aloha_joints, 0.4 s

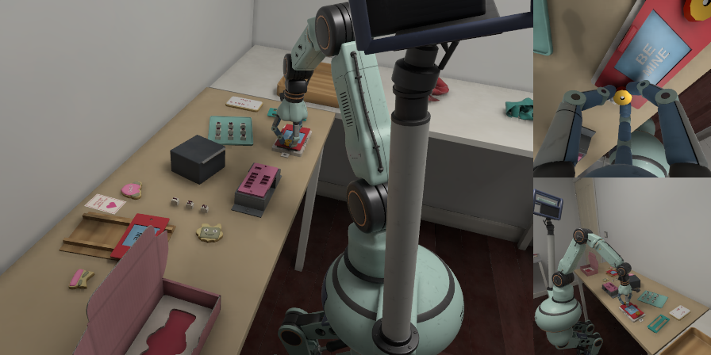R joints 55 21 104 12 49 112, 263 -389 887, 1 0 -100, -100 -9 0, 20, tips 0 -18 146, 19 5 146, -11 12 145. Torso joints 178. Base. Camera 16 793 1595, 21 -79 -58, -95 -30 7
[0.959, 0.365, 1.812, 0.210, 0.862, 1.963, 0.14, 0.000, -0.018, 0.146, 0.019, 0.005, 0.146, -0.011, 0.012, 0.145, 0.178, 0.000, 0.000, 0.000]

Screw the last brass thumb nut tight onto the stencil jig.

[0.961, 0.362, 1.814, 0.209, 0.862, 2.087, 0.03, 0.000, 0.008, 0.131, -0.018, -0.003, 0.122, 0.011, -0.016, 0.122, 0.178, 0.000, 0.000, 0.000]
